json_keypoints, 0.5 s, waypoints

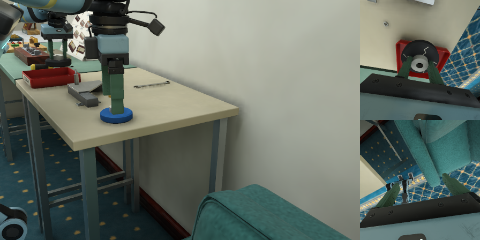R 394 -392 186, 0 0 -100, 0 -100 0, 110. L 300 434 125, -5 16 -99, -97 -24 1, 40. Base. Camera 304 -1033 380, 31 88 -35, 95 -32 3
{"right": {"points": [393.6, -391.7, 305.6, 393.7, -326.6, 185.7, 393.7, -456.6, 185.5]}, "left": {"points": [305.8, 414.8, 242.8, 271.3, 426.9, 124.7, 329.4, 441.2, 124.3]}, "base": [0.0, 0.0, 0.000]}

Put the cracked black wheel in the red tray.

{"right": {"points": [393.5, -391.5, 305.7, 393.5, -326.5, 185.7, 393.5, -456.5, 185.7]}, "left": {"points": [278.1, 483.2, 224.1, 246.9, 494.0, 106.0, 294.0, 511.4, 105.8]}, "base": [0.0, -0.1, 0.000]}
